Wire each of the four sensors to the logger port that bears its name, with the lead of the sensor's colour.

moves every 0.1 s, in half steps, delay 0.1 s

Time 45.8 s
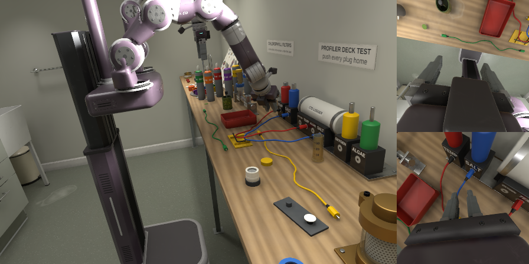C522 R571592511534579550583499445022e515488478 L506537578499600499513500401094e451439569

R474506476499462502500
R474506476500462500500
R474508476500462500500
R474508476500462500500
R474508476500462500500
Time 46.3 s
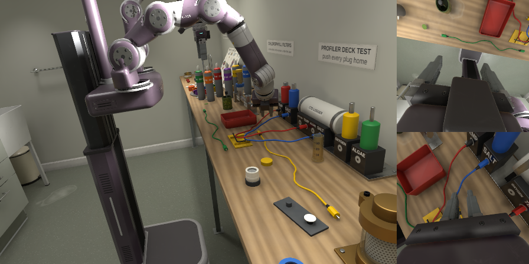C522 R564594504512580559598499481022e518491470 L506537578499600499513500401094e451439569

R472510475500464500500
R473514478500466500500
R477516480500470500500
R484518483500482500500
R487518489500492500500
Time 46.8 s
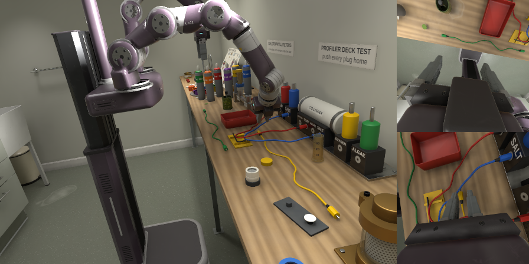C522 R559598499496580560600499508022e520497466 L506537578499600499513500401094e451439569

R492512494
R495504497500500500504
R497498501
hold
hold
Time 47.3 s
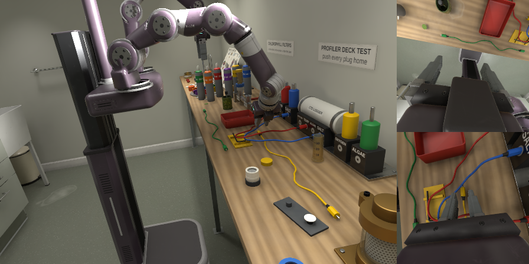C522 R558600498495580560600499510026e520499466 L506537578499600499513500401094e451439569

hold
R497510496499504502500
R495522493499506502500
R494532495499506502500
R495536497500506500500
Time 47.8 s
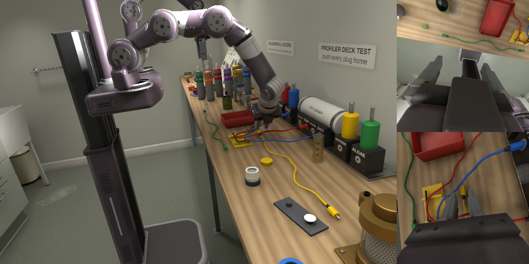C522 R557606497496580560600501506026e520502465 L506537578499600499513500401094e451439569

R496528498
R497516501
R498512508
R497512516
R497510521
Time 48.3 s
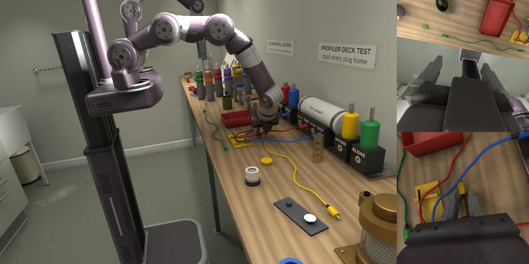C522 R557611498497580560600500505026e521507466 L506537578499600500513500401094e451439569

R497506519
R498502517
R498500513
R499498506
hold
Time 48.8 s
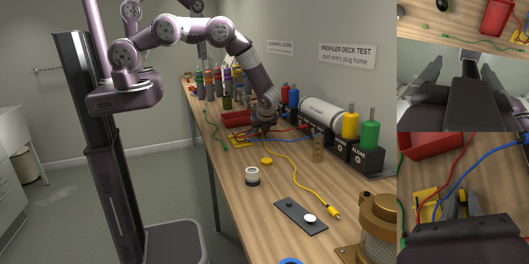C522 R557612502497580560600500505026e521508468 L506537578499600499513500401094e451439569

R497498501500500500474
hold
hold
hold
R498496499
R498492490
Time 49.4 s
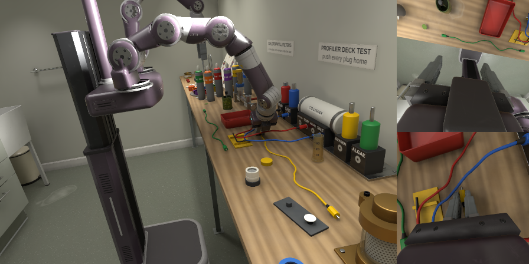C522 R557612502497580560600500505014e521507468 L506537578499600499513500401094e451439569

R499486479
R499476475
R500468478
R499464484
R498466490
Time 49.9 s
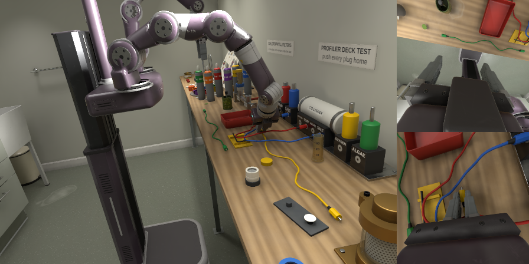C522 R557605496497580560600500505014e520502465 L506537578499600500513500401094e451439569

R497478496
hold
hold
hold
R504496502500506500500
R508494506500516500500
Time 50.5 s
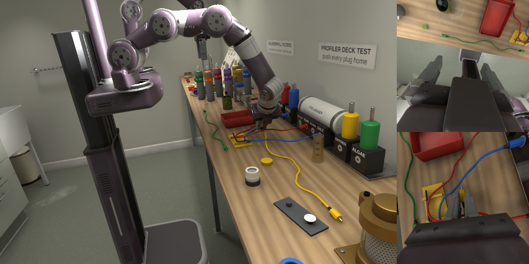C522 R557603496498580560600500503014e520500465 L506537578499600500513500401094e451439569

R515494510500526500500
R519494512500534500500
R523494511498536499500
R522494511498538499500
R522492509501538498500
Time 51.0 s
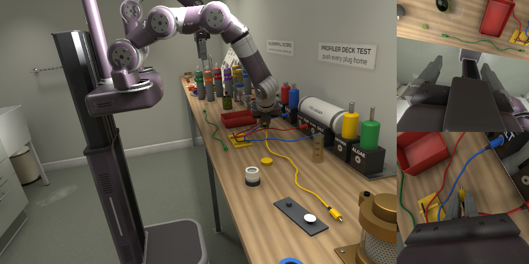C522 R562602499513580558597501477014e518496467 L506537578499600500513500401094e451439569

R522494511500538500500
R522494509498538499500
R522494509498538499500
R521496508500538500500
R523496507501540498500
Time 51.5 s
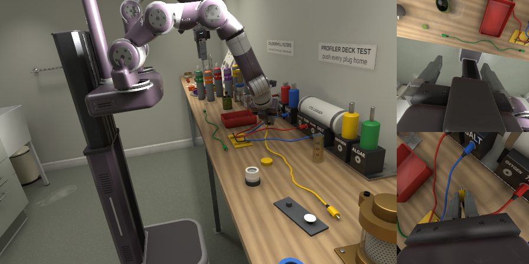C522 R569601501535580549581501441014e516494473 L506537578499600500513500401094e451439569

R525496503499538497500
R524498501498538499500
R524498496500538500500
R522500491500538500500
R522500486498540499500
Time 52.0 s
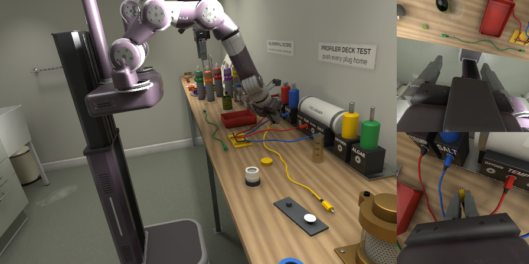C522 R576601501549580535558501419014e513494478 L506537578499600499513500401094e451439569

R520502486498540499500
R521502484498538499500
R520502481498536499500
R517500484498532499500e464534509 Le502502501
R513500487499526497500e449550504 Le500502500
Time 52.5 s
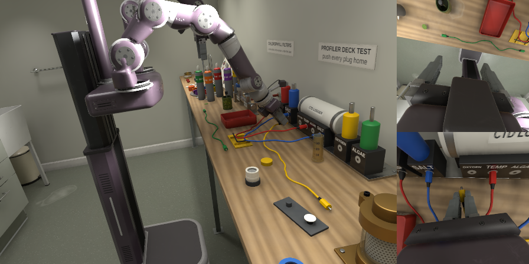C522 R582602497558580516527500404014e507500482 L506537578499600499513500401094e451439569

R510500489501520498500
R508498488500514500500
R508498488500508500500
hold
hold
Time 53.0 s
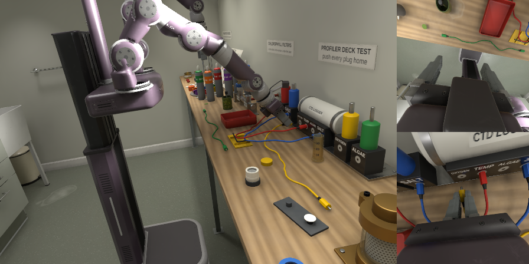C522 R584602495559580508513500401014e499510481 L506537578499600499513500401094e451439569

R500498500498502499500
hold
hold
hold
R498498499
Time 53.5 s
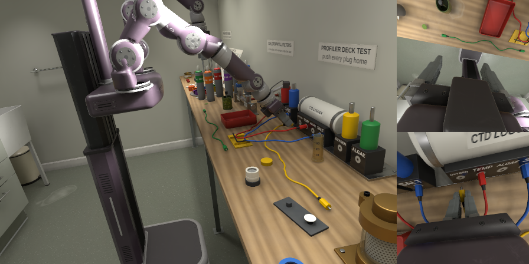C522 R585602495560580507512499401014e497512481 L506537578499600499513500401094e451439569

hold
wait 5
R500498500
R507496499
R513496500e526488502 Le500500500
R517498502e530488503
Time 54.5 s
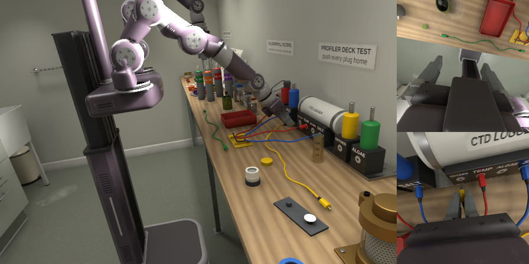C522 R587602495560580507512499401014e500510482 L506537578499600499513500401094e451439569

R517498502e521496502
R515496501
R511496501
R511498501
R513498502
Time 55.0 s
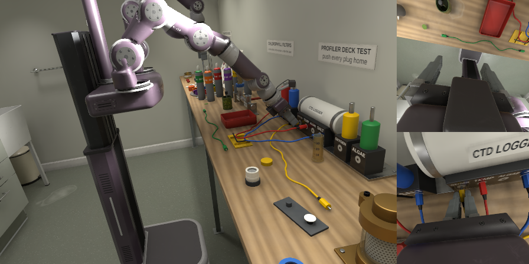C522 R591602495559580507512499401014e505510482 L506537578499600499513500401094e451439569

R517496502
R521496502501500498500e528494503 Le502502501
R525498503e526496502
R528498503e518504500
R523496503
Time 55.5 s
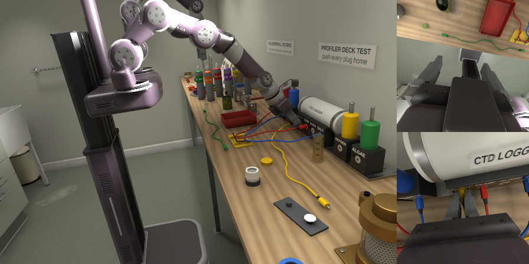C522 R592602495558581507512499401014e510508483 L505537578499600499513500401094e452439569

R521496502
R515496501
R508496502
R502496501
R496496500
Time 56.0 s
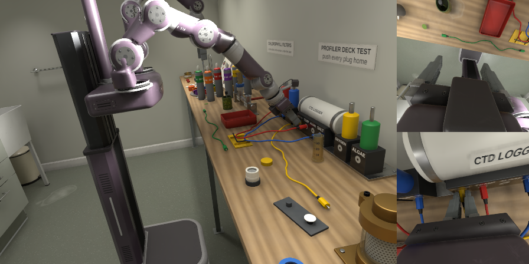C522 R592602495559581507512499401014e508508483 L506537578499600499513500401094e452439569

R496496500
R494496499
hold
hold
R496496500500500500510
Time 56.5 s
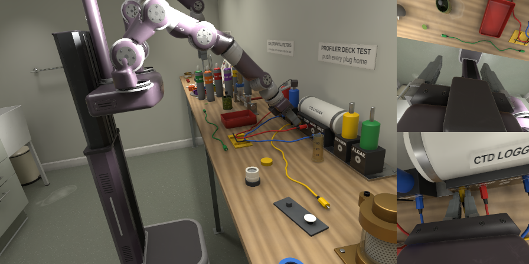C522 R592602495560580507512500401019e507509483 L506537578499600499513500401094e451439569

R496496500500500500508
R498496499
R500496500
R494484499
R485466499e496458498 Le502502501
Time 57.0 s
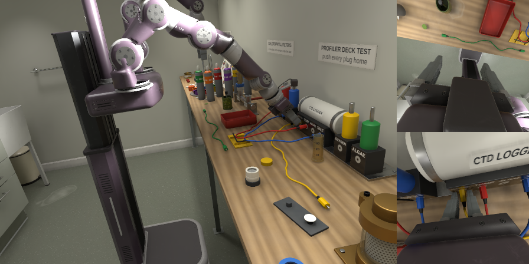C522 R591600495560580507512500401022e507508483 L506537578499600499513500401094e452439569

R469440496e484432497 Le500504500
R458416495e465416494 Le500504500
R447408494e454410493 Le502504501
R443410494502500501514e453410492 Le502504501
R447424494
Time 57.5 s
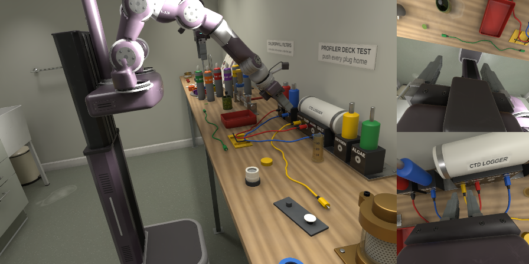C522 R581580494560579508512500401034e496487481 L506537578499600499513500401094e451440569

R454440493499500502500
R472466497
R489488499
hold
hold
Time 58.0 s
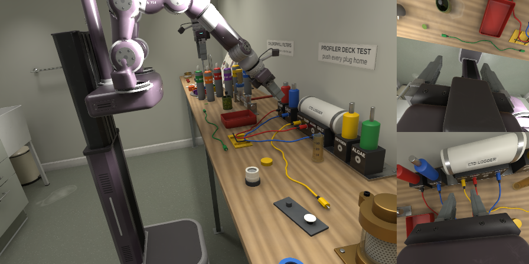C522 R575572493560580507512500401036e491478480 L506537578499600499513500401094e451440569

hold
hold
hold
hold
R503496495
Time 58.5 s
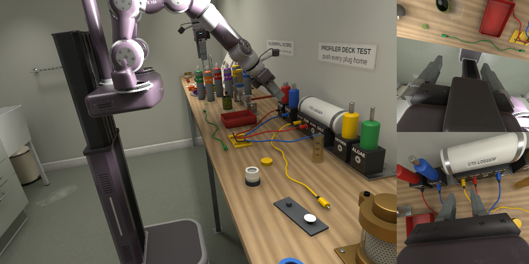C522 R575572493560580507512500401036e491478480 L506537578499600499513500401094e451440569

R517494479499500497500
R535494457499502493500
R549494437497502492500
R557496416499500493500e544506461 Le499500502
R558502401499500493500e547512450 Le498500499
